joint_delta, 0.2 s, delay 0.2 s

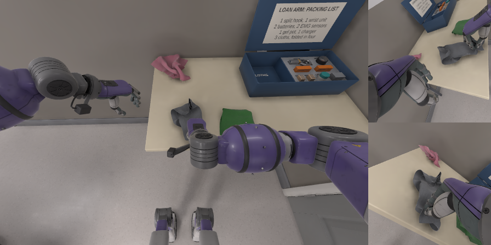R joints 71 33 -92 125 1 -93 92, 383 -32 785, 8 0 -100, 100 0 8, 0, tips 15 41 125, 21 53 126, 4 52 126, -12 47 122. L joints 83 70 -73 120 70 -46 6, 451 195 883, 0 0 -100, -71 70 0, 41, tips 15 -19 124, 21 -75 126, 4 -75 125, -12 -75 122. Torso joints 425. Base. Head 0 60. Camera 155 0 1290, 50 0 -87, 0 -100 0

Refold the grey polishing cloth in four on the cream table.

R528539532562541480474500t502519493i499487495m501493497r500500500 L500500500500499500500499t500500500i500500500m500500500r500500500 B500500500
